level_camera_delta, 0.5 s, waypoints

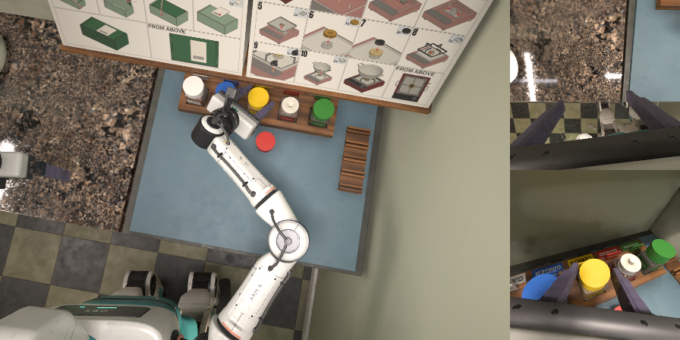R 18 1030 359, 46 69 56, 77 -1 -63, 69. L -500 880 120, 0 100 0, 100 0 -2, 128. Base. Camera 1158, 1 99 15, 100 -1 0

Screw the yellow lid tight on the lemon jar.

R499502500499420501500 L500500500500500500500 B500500500
